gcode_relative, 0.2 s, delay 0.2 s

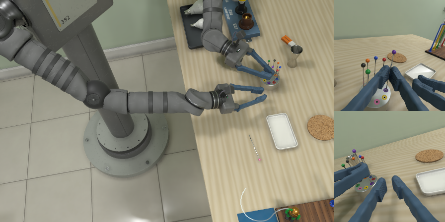R 710 251 61, 56 79 -25, 79 -60 -12, 12. L 692 325 85, 98 7 -18, 8 -100 0, 0. Camera 1006 -392 1129, -41 31 -86, 74 66 -12

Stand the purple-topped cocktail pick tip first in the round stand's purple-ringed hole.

T2 G91 G1 X0.0 Y-0.2 Z-7.9
